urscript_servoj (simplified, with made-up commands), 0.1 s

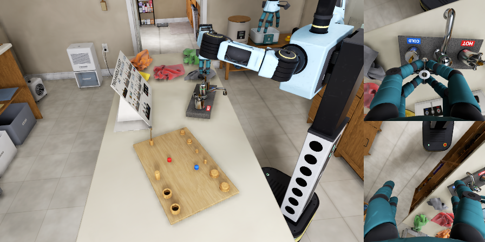R joints -21 133 52 115 -45 92 143, 363 -194 368, 0 0 -100, 0 100 0, 112, tips 19 -66 131, 19 66 131, -19 66 131, -19 -66 131. L joints 101 26 -104 78 102 -83 -6, 541 116 168, -1 0 -100, -56 83 1, 3, tips 18 10 130, 19 -9 130, -19 -10 131, -19 10 131. Torso joints 730. Base. Camera -259 1073 767, 58 -55 -61, -71 -70 -4
right: servoj([-0.3673, 2.3183, 0.9112, 1.9999, -0.7819, 1.5974, 2.4878])
right: rq_move(0)
right: set_thumb([0.019, -0.066, 0.131])
right: set_index([0.019, 0.066, 0.131])
right: set_middle([-0.019, 0.066, 0.131])
right: set_ring([-0.019, -0.066, 0.131])
left: servoj([1.7669, 0.4495, -1.8231, 1.3603, 1.7837, -1.4560, -0.1067])
left: rq_move(248)
left: set_thumb([0.018, 0.010, 0.130])
left: set_index([0.019, -0.009, 0.130])
left: set_middle([-0.019, -0.010, 0.131])
left: set_ring([-0.019, 0.010, 0.131])
set_torso([0.730])
set_base([0.000, 0.000, 0.0000])

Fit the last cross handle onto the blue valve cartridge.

right: servoj([-0.3670, 2.3182, 0.9120, 2.0002, -0.7801, 1.5974, 2.4885])
left: servoj([1.7052, 0.2932, -1.8133, 1.1646, 1.7682, -1.4408, -0.1740])
left: rq_move(255)
left: set_thumb([0.018, 0.004, 0.127])
left: set_index([0.019, 0.003, 0.125])
left: set_middle([-0.019, 0.001, 0.126])
left: set_ring([-0.019, -0.002, 0.125])
set_base([0.000, 0.000, -0.0002])
